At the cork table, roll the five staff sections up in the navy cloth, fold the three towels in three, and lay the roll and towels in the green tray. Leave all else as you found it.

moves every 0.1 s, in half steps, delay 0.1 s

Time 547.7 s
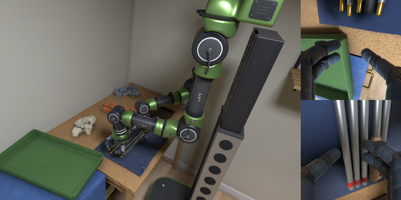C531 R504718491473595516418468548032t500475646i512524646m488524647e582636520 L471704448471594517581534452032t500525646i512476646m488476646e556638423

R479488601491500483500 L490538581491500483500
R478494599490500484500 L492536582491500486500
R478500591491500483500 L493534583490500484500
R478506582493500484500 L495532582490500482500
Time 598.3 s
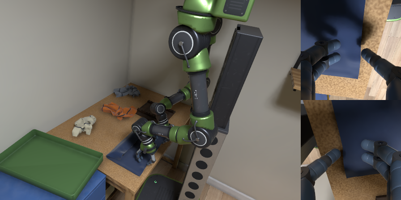C531 R542724493493600504414492551032t500475645i512524646m488524647e597635544 L517724448494600503586507449032t500525646i512476647m488476647e568630409

hold
R500504500 L500502500
R500508500 L500508500
R500516500499500499500 L500516500499500499500
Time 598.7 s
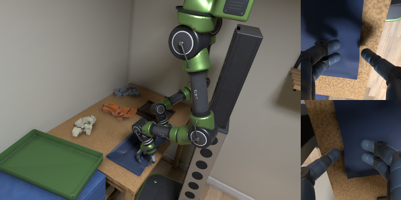C531 R542725493494600504414493551032t500475645i512524646m488524647e597636543 L517725447494600503586507449032t500525646i512476647m488476647e568630409

R500522500 L500522500
R501522501 L503522500
R500516500 L503516500
hold
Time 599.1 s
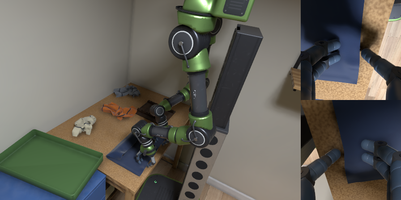C531 R542728493495600503414494551032t500475645i512524646m488524647e596636543 L517728447494600503586506449032t500525646i512476647m488476647e566631410

R500504500 L500504500
Rt500500501
Ri500499500m500499500 Li500501500
Li500501499
Lm500500499
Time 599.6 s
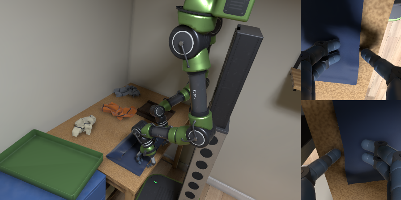C531 R542728493495600503414494551032t500475645i512524646m488524647e596636542 L517728447495600503586506449032t500525646i512476647m488476647e566631410

Rt500504500i500495500m500495500 L499504501t500495500i500506500m500506500
R496504501 L497504503i500505500m500505500
R494504503t500505500i500495500m500495500 L493504504t500495500i500505500m500505500
R492504506t500505500i500495500m500495500 L492504506t500494500i500506500m500506500
R492504506t500505500i500495500m500495500 L489504506m500506500
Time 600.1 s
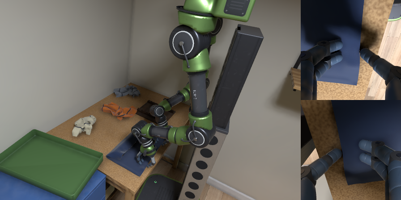C531 R542728493495600503414494551025t500477646i512520647m488520647e596636542 L517728447495600502586506449025t500523646i512480647m488481647e566631410

R490504507t500506500i500495500m500495500 L489504506t500494500i500506500m500506500
R492506506i500495500m500494500 L490504507t500493499i500506499m500506499
R492506506t500506500i500495500m500494500 L492504506t500493499i500506499m500506499
R492506506t500506500i500495500m500494500 L492504506t500494500i500506500m500506500
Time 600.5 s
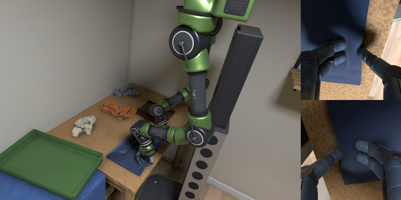C531 R541728494495600503414494551018t500479646i512515647m488515647e595636542 L516728448495600503586506449014t500518646i512486647m488487647e565631411

R492506506t500507499i500494499m500494499 L493504504t500495500
R492506506t500508499i500494500m500494500 L494504503t500495500i500505500m500505500
Rt500507499i500495500m500494500 Lt500493500i500506500m500506500
Rt500506500i500495500m500494500 Lt500492499i500506500m500506500
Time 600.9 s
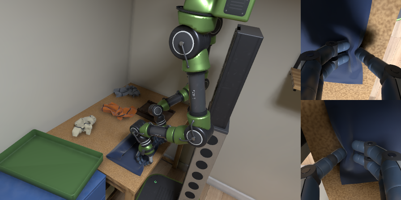C531 R539728495495600503414494551007t500485646i512509647m488509647e595636541 L515728449495600503586506449008t500515647i512490647m488490647e564632411

Rt500506500i500495500m500494500 Lt500491498i500507499m500507499
Rt500506500i500495500m500499500 Lt500495498i500508499m500504499
Rt500507499i500494499m500499499 Lt500494498i500504498m500505498
Rt500504499i500497499m500496499 Lt500486494i500510495m500511495
Rt500511495i500491496m500490496 Lt500478490i500515492m500516492
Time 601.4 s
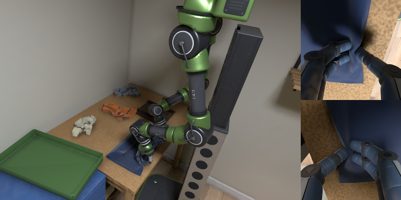C531 R539728495494600503414494551001t500489647i512507648m488507648e595636541 L515728449494600503586506449006t500515647i512493648m488492648e564632412

Rt500519490i500485492m500484493 Lt500474487i500518491m500520490
Rt500523487i500481490m500480490
L501504499
Rm500481491
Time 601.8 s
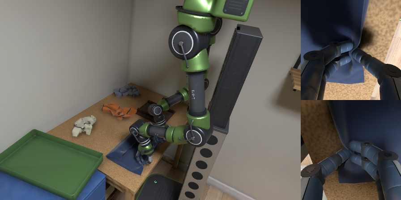C531 R539728495494600503414493551000t500492645i512506647m488506647e595636541 L514728449494600503586507449000t500510645i512495646m488494647e564632412

R503500500 L500500500
R503494500 L499494501
R501482501501500501500 L494480503501500501500
R499468501503500503500 L490466504504500504500
R492454506506500508500 L486452509506500508500
